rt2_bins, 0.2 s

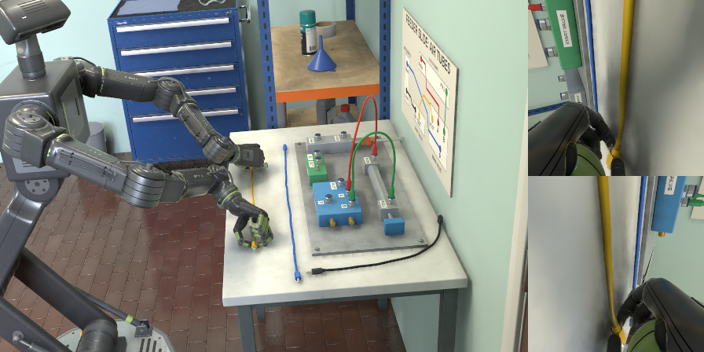R 565 -243 823, -4 -80 -60, 100 1 -7, 2, tips 18 34 107, 18 57 108, 6 45 63, -10 43 56, -22 42 51. L 564 241 824, -5 80 -60, -100 0 8, 3, tips 18 -34 106, 18 -58 108, 7 -45 63, -10 -42 56, -22 -42 51. Base. Camera 622 -1747 1802, -1 89 -46, 100 -3 -8

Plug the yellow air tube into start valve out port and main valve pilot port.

0 128 128 128 128 128 128 255 128 128 128 128 128 128 128 128 128 128 128 128 128 128 128 128 128 128 128 128 128 255 128 128 128 128 128 128 128 128 128 128 128 128 128 128 128 128 128 128
